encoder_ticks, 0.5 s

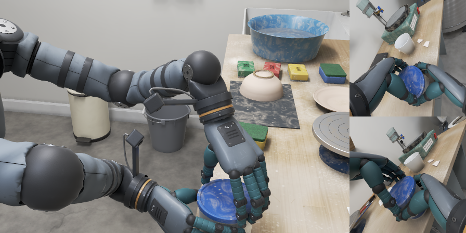R joints 87 -3 -128 91 -163 100 34, 549 19 951, 90 36 -23, 37 -93 0, 92, tips 15 -11 123, 21 95 125, 4 96 125, -12 96 121, -28 91 108. L joints 64 15 -41 79 56 -83 -7, 545 14 989, 1 1 -100, -64 77 0, 96, tips 16 14 122, 22 -98 126, 4 -100 125, -13 -97 121, -28 -95 107. Torso joints 731. Camera 548 -504 1442, -15 85 -50, 98 17 0
3033,2019,587,3080,195,3189,2436,92,15,-11,123,21,95,125,4,96,125,-12,96,121,-28,91,108,2773,2218,1576,2952,2682,1098,1968,96,16,14,122,22,-98,126,4,-100,125,-13,-97,121,-28,-95,107,731

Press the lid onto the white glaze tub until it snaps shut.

3031,2019,587,3082,194,3192,2438,96,15,-14,121,21,98,125,4,99,125,-12,98,121,-27,94,108,2771,2219,1576,2953,2680,1102,1967,96,15,17,120,22,-100,126,4,-104,125,-13,-100,121,-28,-97,106,731
